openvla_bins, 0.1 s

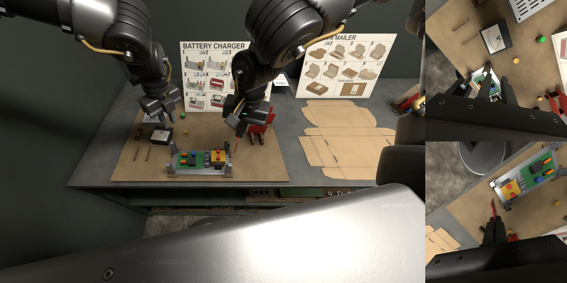R 86 -27 457, 0 57 82, -95 -25 18, 1. L -152 -67 507, 0 58 82, 68 -60 42, 21. Base. Head -11 55. Camera 543, 0 -57 -82

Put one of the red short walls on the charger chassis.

123 133 128 127 119 115 0 128 128 128 128 128 128 48 128 128 128 128 128
